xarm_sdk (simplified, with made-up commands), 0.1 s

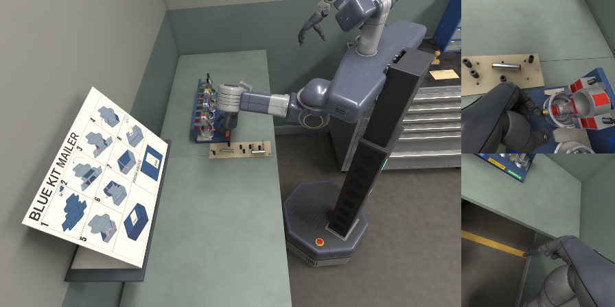R 421 -367 242, -23 -11 -97, 87 41 -26, 96, tips 15 -12 123, 21 106 124, 4 106 125, -13 107 122, -28 104 102. L 553 262 49, 71 17 -68, 60 -65 47, 12, tips 15 -28 124, 15 -66 125, 6 -43 74, -10 -40 66, -21 -39 59. Base. Camera -249 936 1074, 47 -43 -77, -75 -66 -9
right.set_servo_cartesian([421.3, -366.6, 242.4, -165.0, 0.0, 115.1])
right.set_gripper_position(850)
right.move_thumb(15.0, -12.0, 123.1)
right.move_index(21.1, 105.7, 124.2)
right.move_middle(4.0, 106.3, 125.3)
right.move_ring(-12.5, 106.7, 121.6)
right.move_little(-28.2, 104.4, 102.2)
left.set_servo_cartesian([553.0, 262.1, 49.2, 145.5, -34.3, 64.0])
left.set_gripper_position(105)
left.move_thumb(14.9, -27.7, 124.3)
left.move_index(15.1, -65.8, 125.0)
left.move_middle(6.1, -43.3, 74.1)
left.move_ring(-9.6, -40.4, 65.7)
left.move_little(-21.1, -38.8, 59.4)
base.move(0.0, 0.0, 0.0)

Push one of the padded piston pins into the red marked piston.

right.set_servo_cartesian([421.3, -366.6, 242.4, -164.9, 0.0, 115.1])
left.set_servo_cartesian([547.9, 258.1, 51.2, 145.5, -34.4, 64.3])
left.set_gripper_position(98)
left.move_thumb(15.0, -28.7, 124.3)
left.move_index(14.6, -65.1, 125.5)
left.move_middle(6.2, -43.4, 73.4)
left.move_ring(-9.6, -40.0, 65.1)
left.move_little(-21.4, -39.2, 59.1)
base.move(-0.1, 0.0, 0.0)
